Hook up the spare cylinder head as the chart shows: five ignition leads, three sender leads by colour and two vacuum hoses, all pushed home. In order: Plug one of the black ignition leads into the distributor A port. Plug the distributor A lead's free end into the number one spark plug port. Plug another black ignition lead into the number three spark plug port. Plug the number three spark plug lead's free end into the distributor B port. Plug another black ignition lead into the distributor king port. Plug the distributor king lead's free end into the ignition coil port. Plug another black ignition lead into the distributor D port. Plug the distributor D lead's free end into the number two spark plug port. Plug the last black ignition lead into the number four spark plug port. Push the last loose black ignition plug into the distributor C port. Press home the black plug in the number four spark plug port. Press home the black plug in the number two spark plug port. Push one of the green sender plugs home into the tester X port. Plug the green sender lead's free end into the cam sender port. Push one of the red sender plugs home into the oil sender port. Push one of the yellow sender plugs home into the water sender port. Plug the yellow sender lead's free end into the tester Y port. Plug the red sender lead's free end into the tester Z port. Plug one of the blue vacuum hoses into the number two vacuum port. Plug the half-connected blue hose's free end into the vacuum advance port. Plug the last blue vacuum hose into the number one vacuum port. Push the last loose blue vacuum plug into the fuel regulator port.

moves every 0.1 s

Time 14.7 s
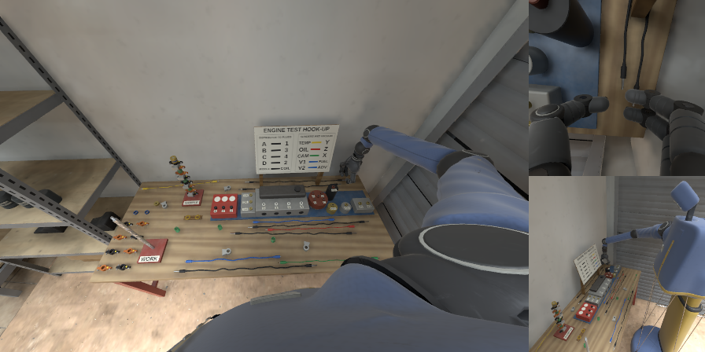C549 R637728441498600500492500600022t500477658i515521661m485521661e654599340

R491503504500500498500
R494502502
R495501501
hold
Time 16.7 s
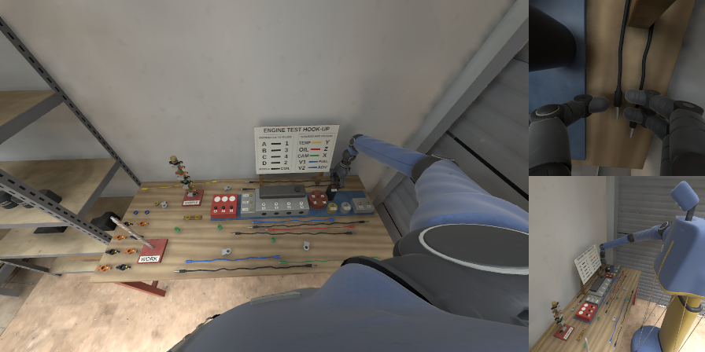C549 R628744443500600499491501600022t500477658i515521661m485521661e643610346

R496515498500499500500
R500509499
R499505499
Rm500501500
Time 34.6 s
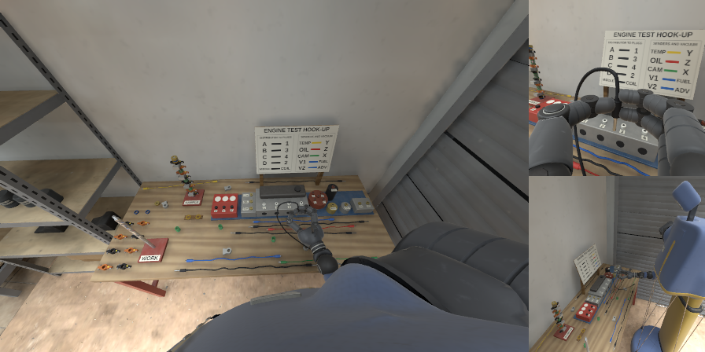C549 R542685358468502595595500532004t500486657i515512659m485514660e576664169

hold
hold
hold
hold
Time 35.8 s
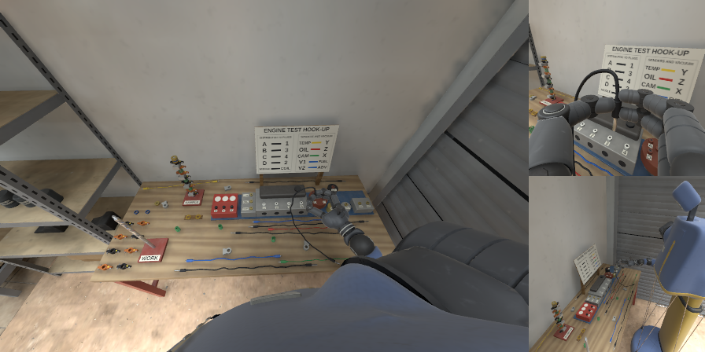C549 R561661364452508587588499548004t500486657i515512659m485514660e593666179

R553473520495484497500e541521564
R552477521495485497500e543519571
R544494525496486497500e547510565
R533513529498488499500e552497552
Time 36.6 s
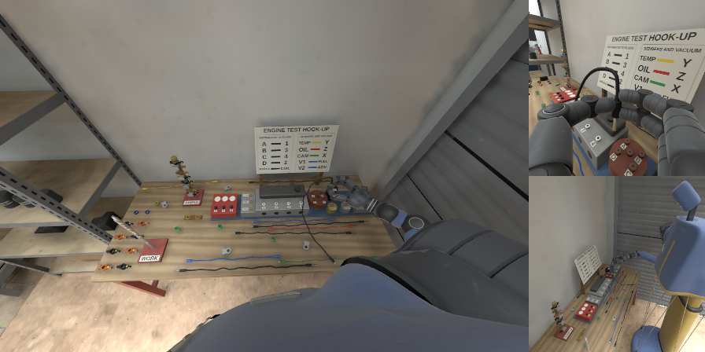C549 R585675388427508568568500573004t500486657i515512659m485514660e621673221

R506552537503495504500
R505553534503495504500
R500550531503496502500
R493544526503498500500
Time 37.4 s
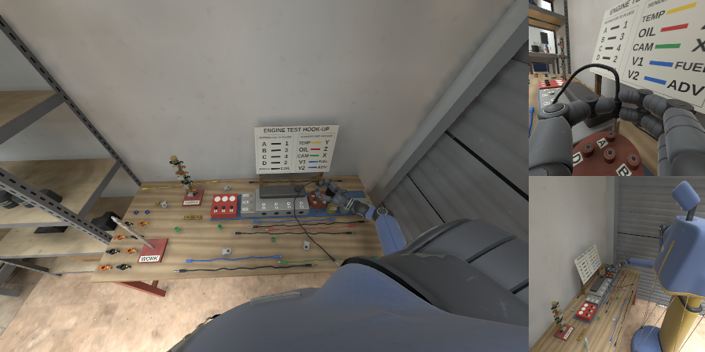C549 R580705408422499562562496578004t500486657i515512659m485514660e623676250

R494502503
hold
R500498499500500500500
hold
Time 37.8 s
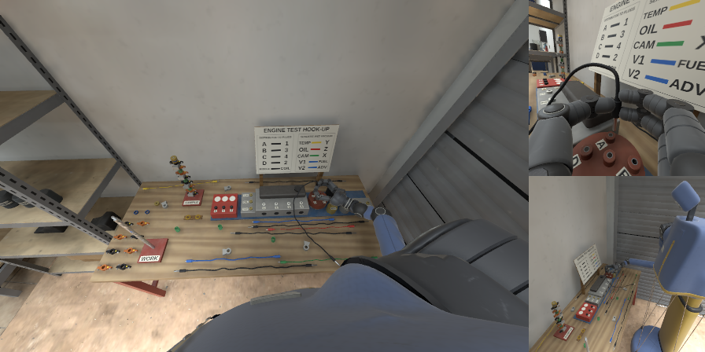C549 R579706410422500562562495578004t500486657i515512659m485514660e622677251

hold
hold
hold
R500498498
R500497497
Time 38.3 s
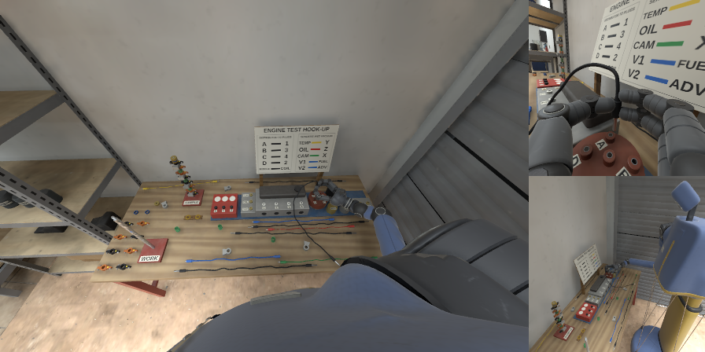C549 R579706409422500562562495578004t500486657i515512659m485514660e622677251

hold
R500498498
hold
hold
hold
R499498499
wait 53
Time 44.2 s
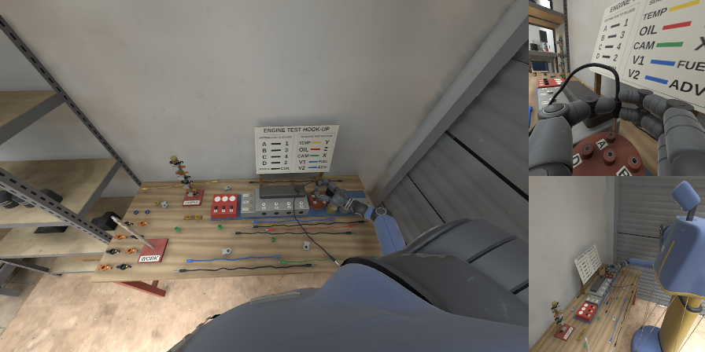C549 R579706409422500562562495578004t500486657i515512659m485514660e622677251

R497504499501500501500
R495510498502500501500
R495509499
R497504499
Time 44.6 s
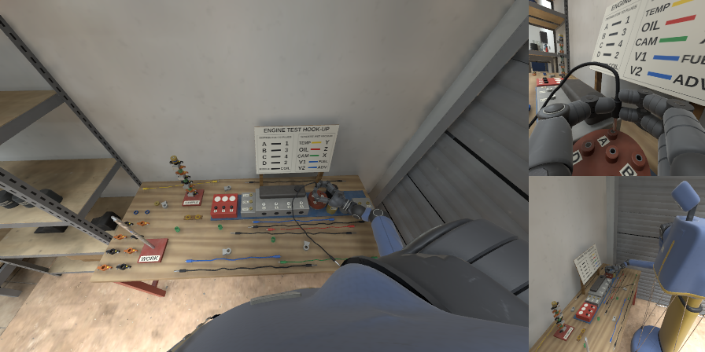C549 R578709409422498562562494578004t500486657i515512659m485514660e621677252

R497502500
R497503500
R498505500
R500506499
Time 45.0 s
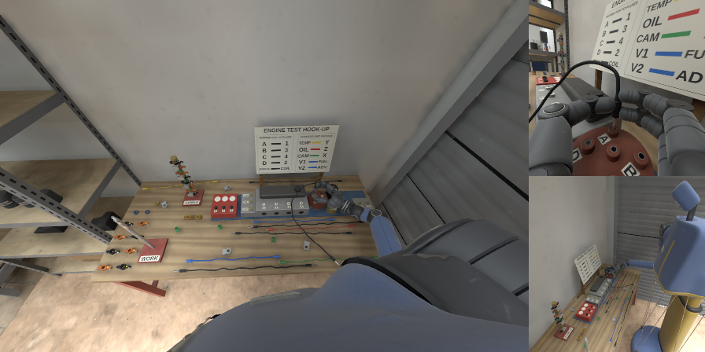C549 R577712409422498562562494578004t500486657i515512659m485514660e621678253

R500504499
hold
hold
hold
R500502498
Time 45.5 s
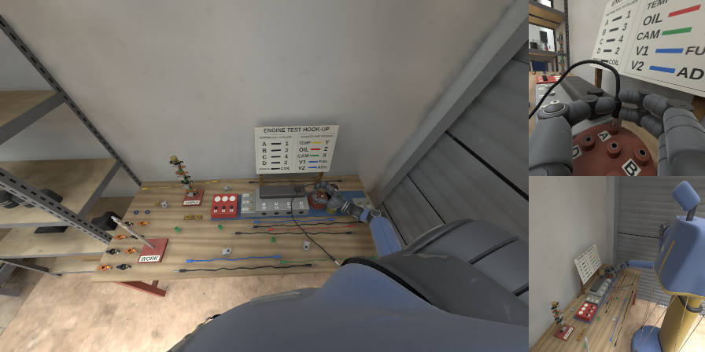C549 R577713409422498562562495578004t500486657i515512659m485514660e621678253

R500505499
R500509499
R500512499
R500511498
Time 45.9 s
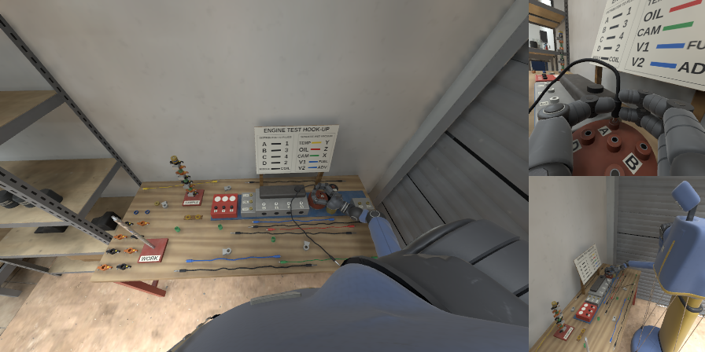C549 R577716410422498562562494578004t500486657i515512660m485514660e621678255

R500510497
R500510498
R501508498
R500506497
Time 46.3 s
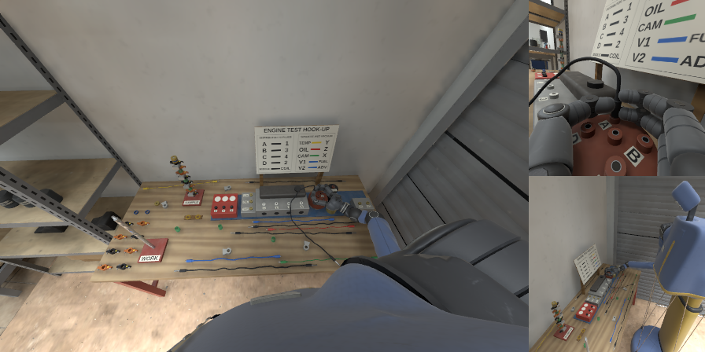C549 R577719410422498562562494578004t500486657i515512659m485514660e621678256

hold
R500501498
R500499498
R500498498
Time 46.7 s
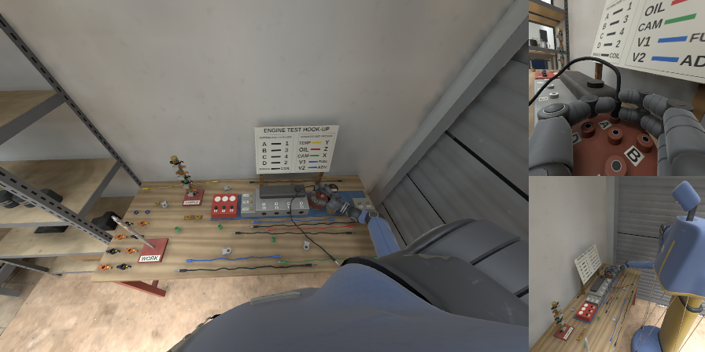C549 R577718410422498562562494578004t500486657i515512659m485514660e621678255

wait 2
Rt500512493i500489494m500488494
R500499498t500504497i500497497m500496497
Rt500494501i500506500m500505500
Rt500491502i500510500m500508500
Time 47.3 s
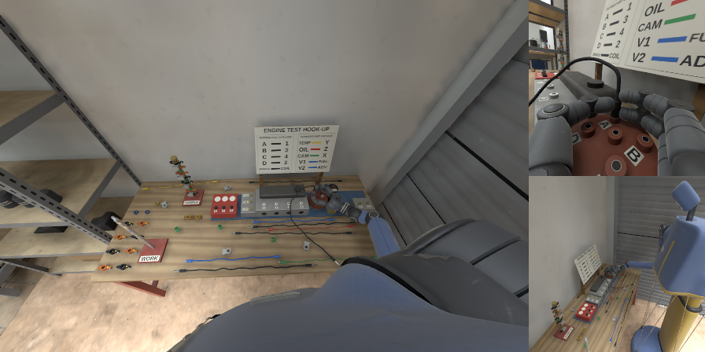C549 R577718410422498562562494578005t500485657i515512659m485514660e621678255

Rt500491502i500510501m500508500
Rt500494501i500506501
Rt500498500m500502500
hold
Rt500501500
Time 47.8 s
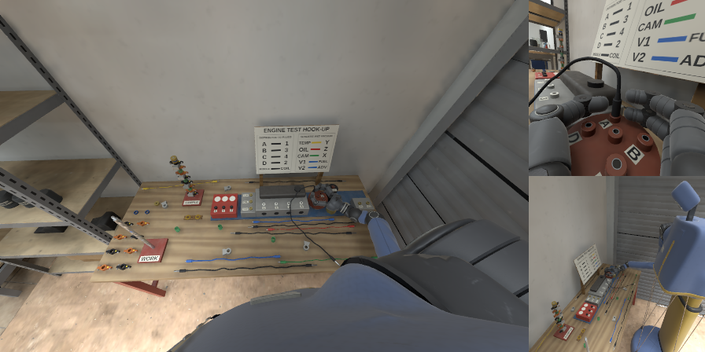C549 R577719409422498562562494578023t500476659i515522660m485522660e621678255

R500498498
R504497495
R510496490
R518490484
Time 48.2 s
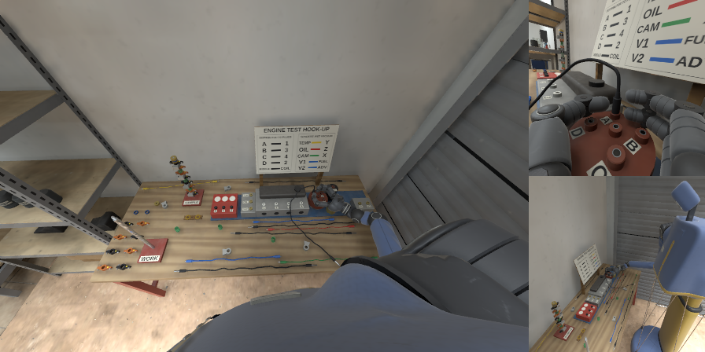C549 R580718407422498562562495578022t500477659i515522660m485522660e622677253

R525481478
R525481468495501497500
R518490458486502491500
R509499451481503484500
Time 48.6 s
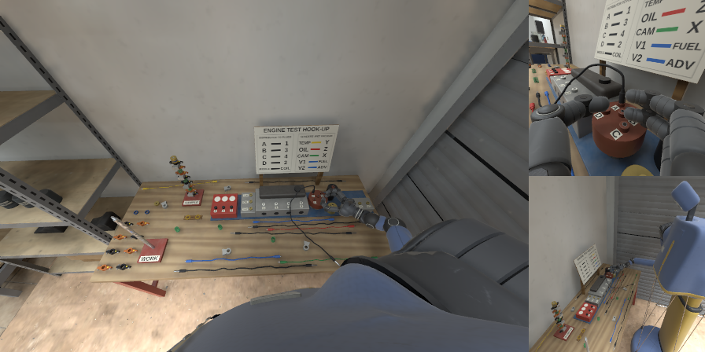C549 R589713393424514563564499577022t500477659i515522660m485522660e627673238

R504505450480503479500
R502508450479503476500
R502509450479503476500
R501510450478503476500
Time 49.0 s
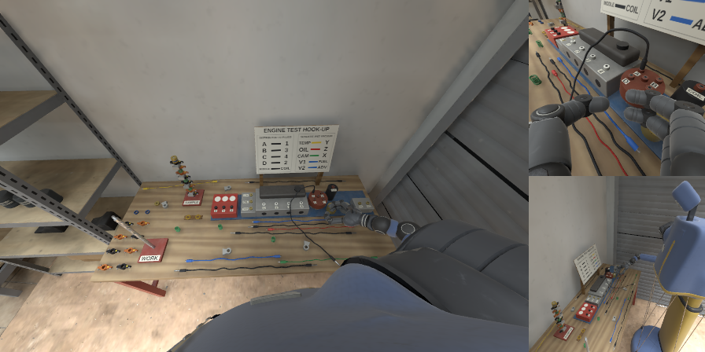C549 R591718372439556556567500574022t500477659i515522660m485522660e635663217

R500511449477502476500e528473486
R500510450477502476500
R499510449477502477500
R499512448477503477500
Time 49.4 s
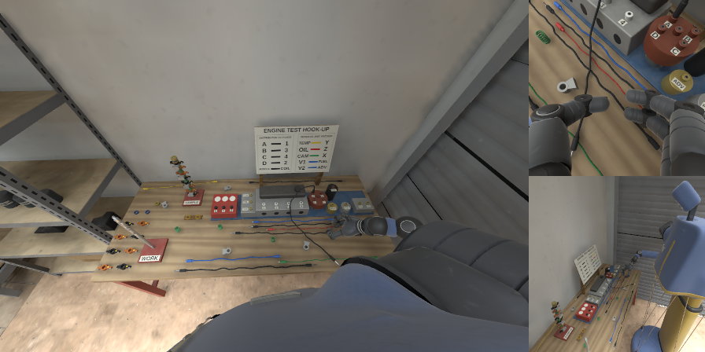C549 R592724350465587535571500571022t500477659i515522660m485522660e647652214

R499514446476503477500
R500513452478502480500
R501511463483501485500
R500510470487501489500
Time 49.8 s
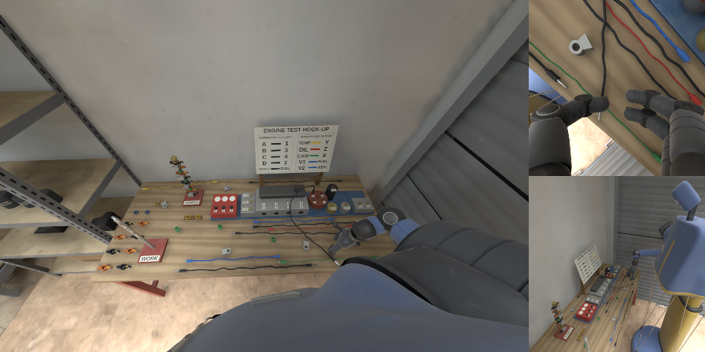C549 R593729332488598514573499568022t500477659i515522660m485522660e660644228

R499510471488501490500e523483546
R500509472490501492500e528473548
R502510475493501495500e527469532
R501508480496501498500e518476514
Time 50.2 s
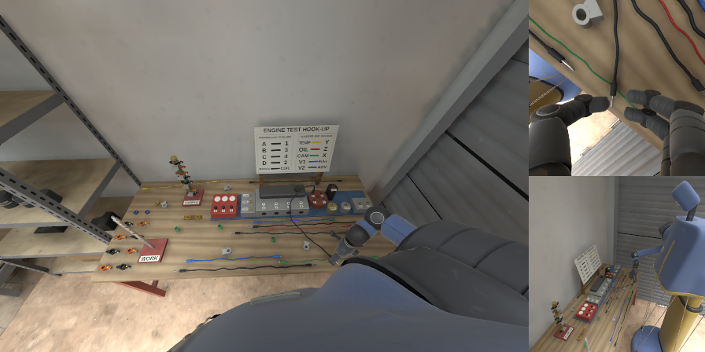C549 R594733319500600502575499567022t500477659i515522660m485522660e670634243

R500504489e509487504
hold
hold
R499499500
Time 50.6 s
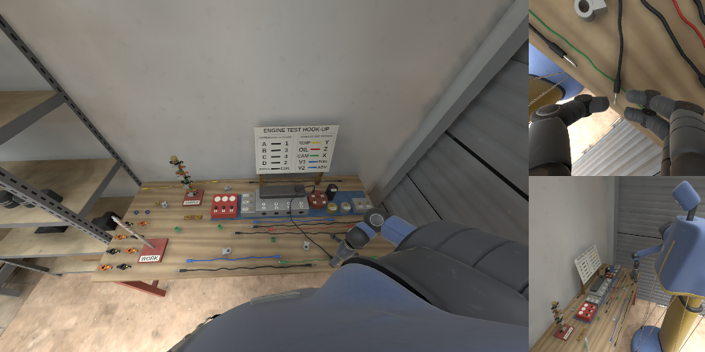C549 R594734318500600501575499567022t500477659i515522660m485522660e672631244

hold
hold
R499500500
hold
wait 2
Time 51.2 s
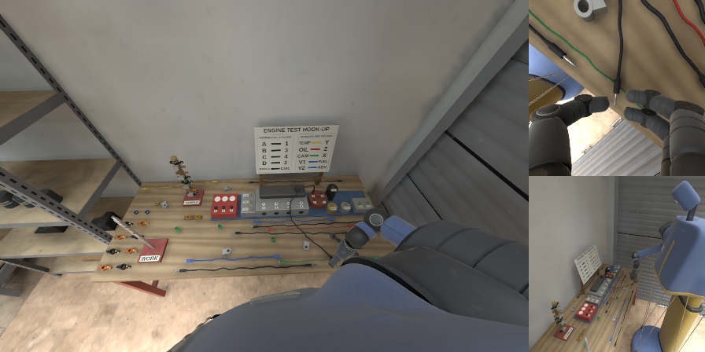C549 R594735318500600500575500567022t500477659i515522660m485522660e672632244

R493500506e500501510
R488502512e486520506
R484506516e476534502
R481510517
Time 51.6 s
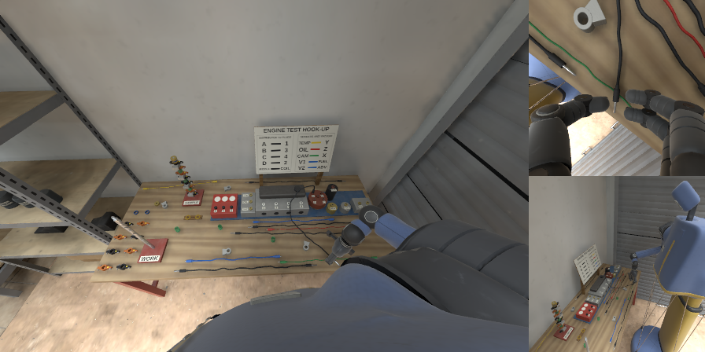C549 R590736322500600501575500566022t500477659i515522660m485522660e667639247

R483513514e489515518
R490515508e502498516
R497516502e509489511
R500515500e512485509
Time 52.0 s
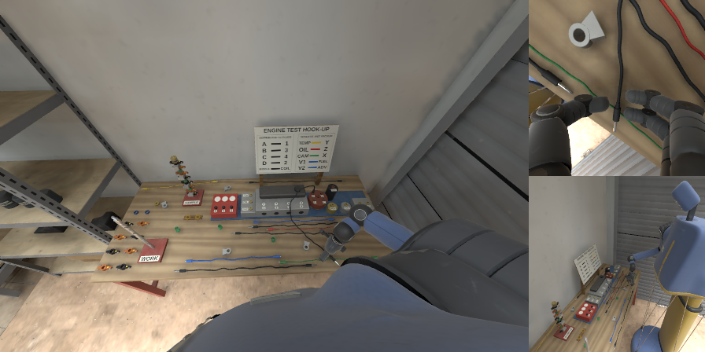C549 R586743326500600500575500567022t500477659i515522660m485522660e665641254

R500515498e508490504
R499515498
R502512495
R508506490
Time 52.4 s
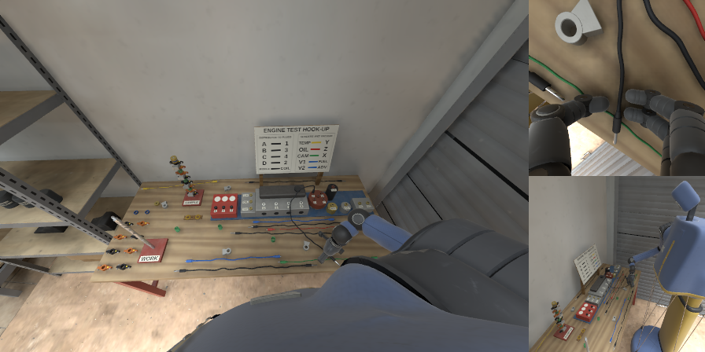C549 R586749326500600500575500567022t500477659i515522660m485522660e666640255

R511501486
R512501485
R511501487
R508501490t500499501
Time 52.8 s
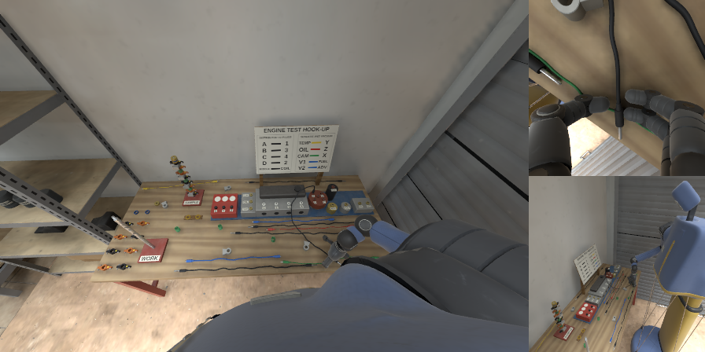C549 R591750321500600500575500567021t500478658i515522660m485522660e670635249

R502502495m500500501
R497502501t500498501
R496502503i500500501
Rm500500501
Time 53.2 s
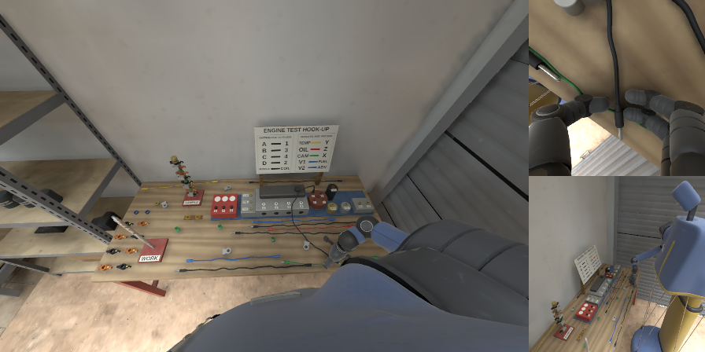C549 R591750321500600501575500567021t500478658i515521660m485521659e670635249

hold
Rt500498502m500501502
Ri500500501m500500502
R499501499t500504501i500496501m500496501
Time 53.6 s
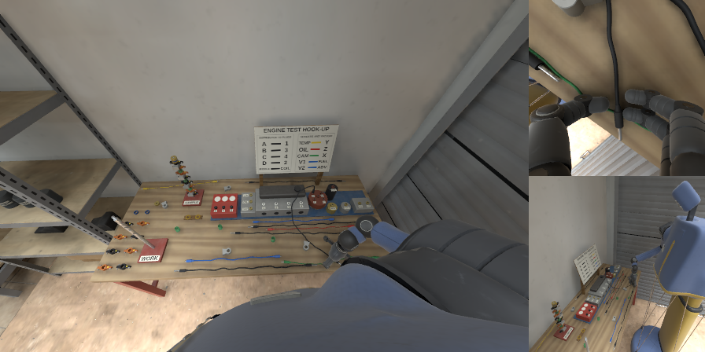C549 R591750321500600501575500567021t500477658i515521660m485521660e670635249

R500501499
R500501498t500505500i500495500m500495500
Rt500504500i500495500m500495500
Ri500495500m500495500
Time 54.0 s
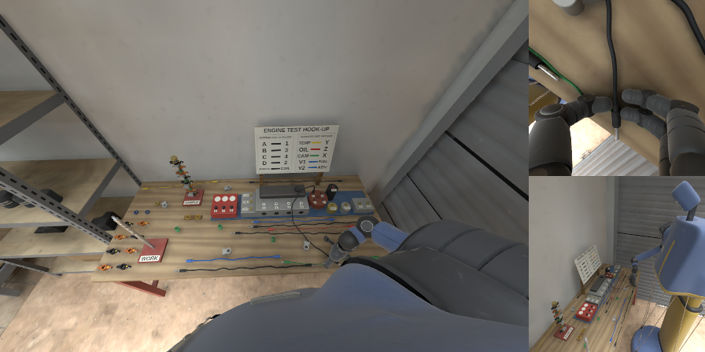C549 R592750320500600501575500567012t500482658i515517660m485517660e670635248

R500500499t500503500i500495500m500496500
Rt500498500i500495500m500500501
Ri500495500
Ri500495500
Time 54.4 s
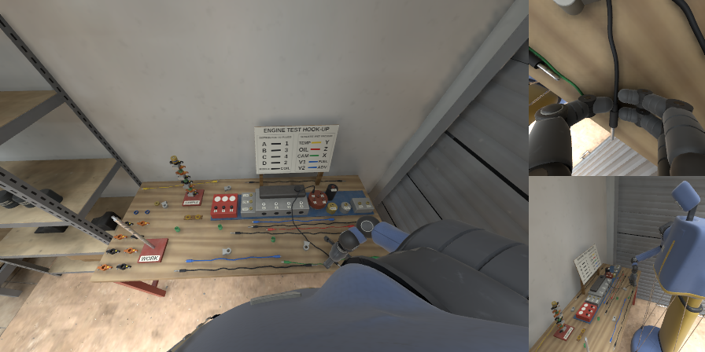C549 R592750320500600501575500567007t500482658i515510660m485513660e670634248

Rt500499501i500495501
Ri500495501
Ri500495500
R498499500t500503499i500499499m500498499
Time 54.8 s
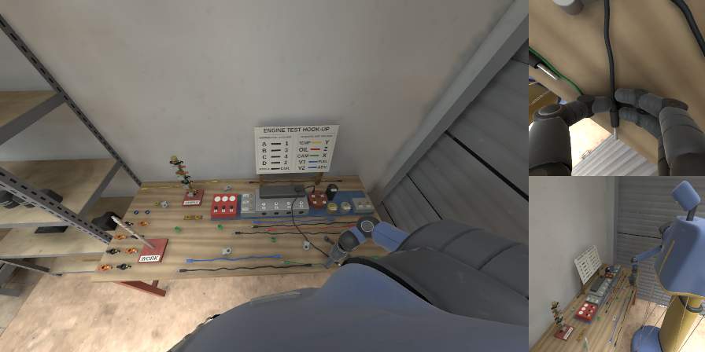C549 R592750320500600501575500566006t500481658i515506660m485514660e670634248

R497496502t500507497i500497497m500495498
R496495508t500510496i500495496m500492497
R494495516t500510496i500493496m500492497
R493496520t500509496m500493497
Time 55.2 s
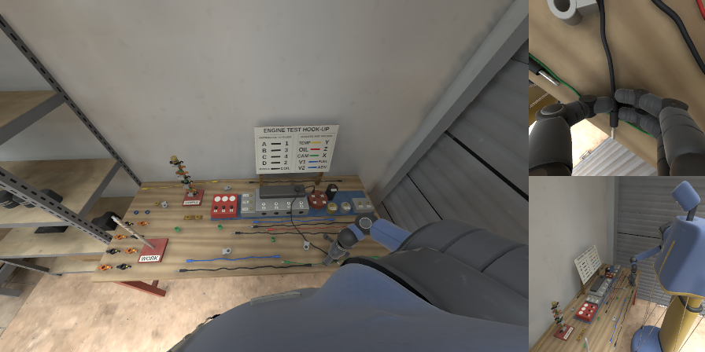C549 R590748324500600501575500567002t500484658i515506660m485512660e669636252

R492497523t500509496
R493499522i500492496m500493496
R493501519m500492496
R495502513
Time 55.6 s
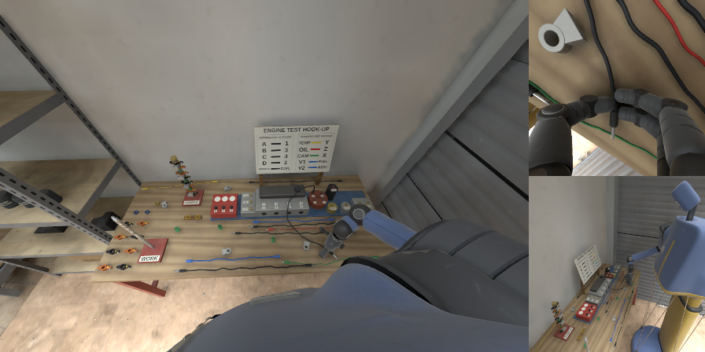C549 R588749333500600500575500567002t500485658i515506660m485512660e666640260

R497503506
hold
hold
hold
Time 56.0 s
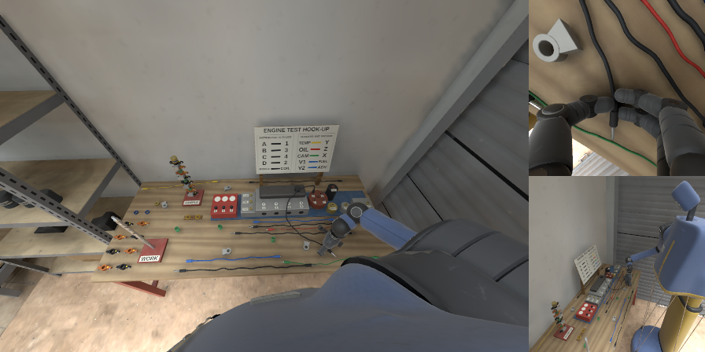C549 R587750334500600500575500567002t500485658i515506660m485512660e665641261

hold
hold
hold
R500499498
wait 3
Rt500507496i500495497m500494497
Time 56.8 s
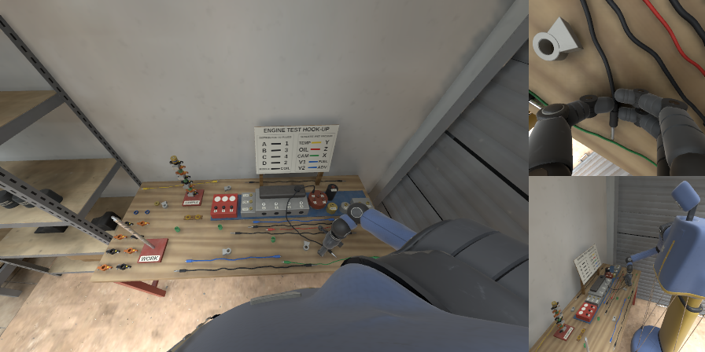C549 R587750334500600500575500567002t500485658i515506660m485512660e665641260

Rt500500499i500504499m500501499
Rt500493501i500512499m500508500
Rt500491502m500510500
Rt500491502i500514500m500510500
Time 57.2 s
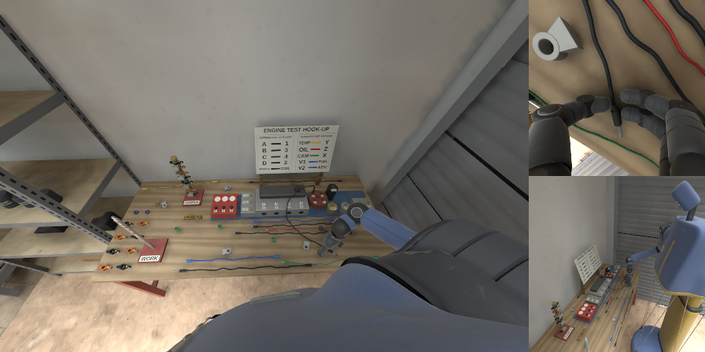C549 R587750334500600500575500567016t500479658i515516659m485519660e665641260

Rt500493501i500509501
Rt500495501i500505501m500502500
Rt500496501
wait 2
Rt500499500
hold
Rt500500501
Rt500501501
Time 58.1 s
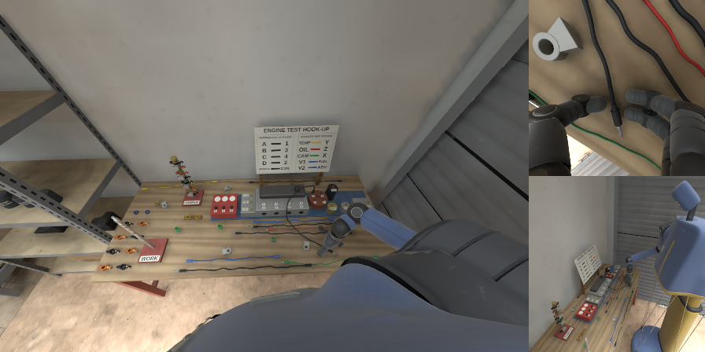C549 R587750334500600500575500567026t500474658i515522660m485523660e665641261

R501499498t500502500i500499500m500499500
R502499496t500504499i500497499m500498500
R504499494t500502500i500501500m500500501
R506499493i500501500
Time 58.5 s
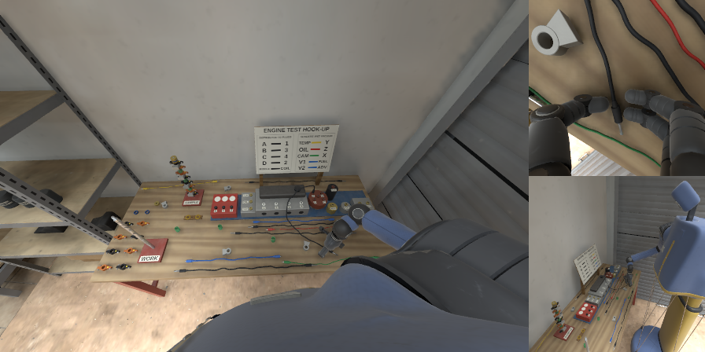C549 R589750333500600500575500567022t500477658i515522660m485522660e666640259

R505500493t500499501
R502501495
R500501498
hold
hold
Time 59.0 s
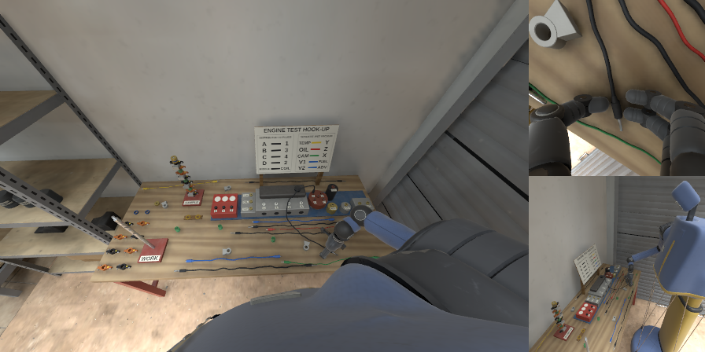C549 R590750332500600500575500567023t500477658i515522660m485522660e667639258

R499501498500496500500t500498501
R500501497500492500500m500502501
R500501497500488500500i500500501
R500501496500487500500
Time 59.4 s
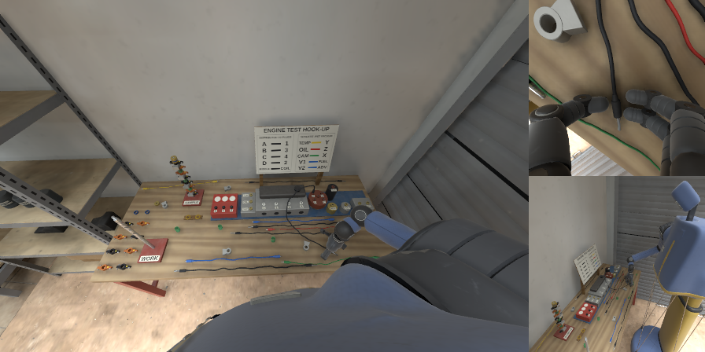C549 R590750331500600500567500574023t500476658i515523660m485522660e668638259

R500501496500489500500
R500501497500492500500
hold
Rt500499502
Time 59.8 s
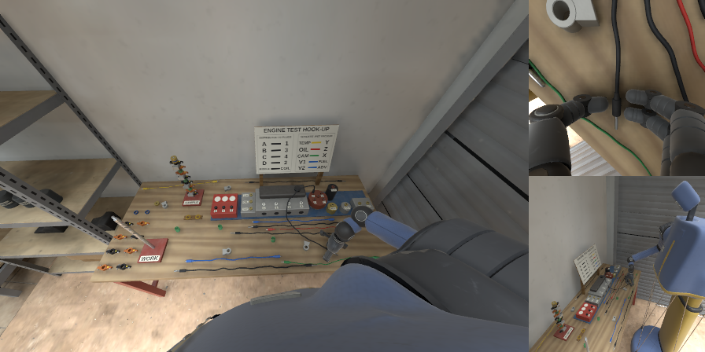C549 R591750331500600500559500581024t500476658i515523660m485522660e669636259

Rm500502502
hold
Rt500503501i500496500m500497501
Rt500504500i500495500m500495500
R499502498i500495500
Rt500504500i500495500m500495500
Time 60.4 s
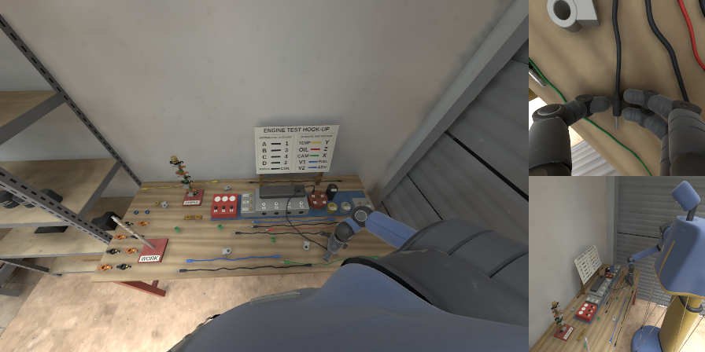C549 R591750331500600500559500581017t500479658i515519660m485519660e669636259

Ri500495500m500495500
Ri500495500
Rt500503500i500495500m500495500
Rt500498500i500495500m500501500
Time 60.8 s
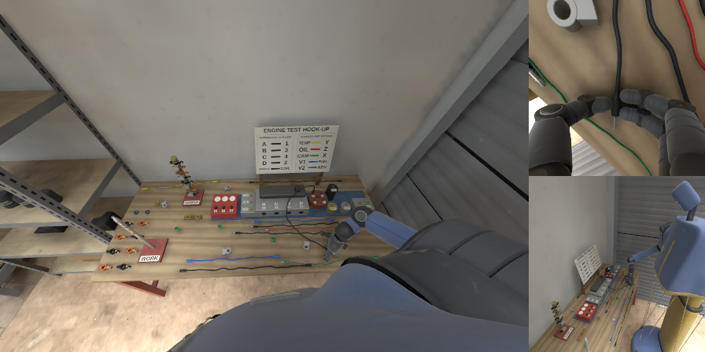C549 R591750330500600500558500581010t500481658i515514660m485515660e669636259

Ri500496500
Rt500502499i500499499m500498499
Rt500509497i500496498m500493498
Rt500515493i500492495m500488495
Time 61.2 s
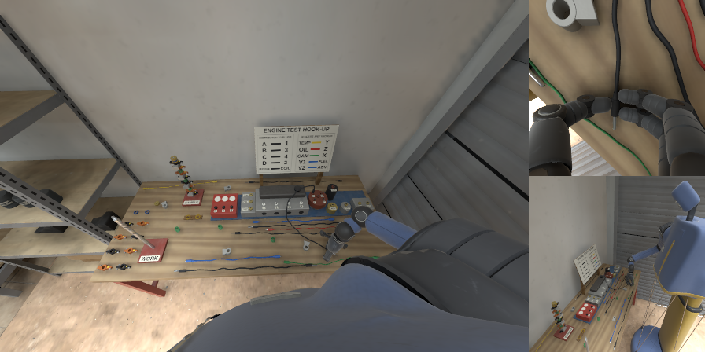C549 R591750330500600500559500581009t500481657i515511659m485514659e669636259

Rt500515492i500489494m500488494
R498500499t500514492i500488494m500488494
hold
Rt500514492m500488494
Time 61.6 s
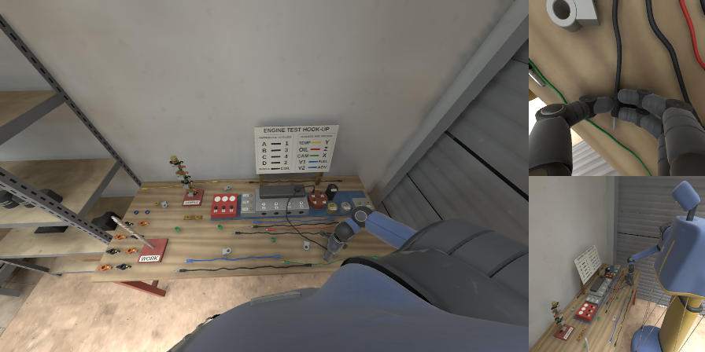C549 R590750330500600500558500581005t500484657i515510659m485513659e669636259

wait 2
R499498499
R499493499
R498485499
R498471500501500501500
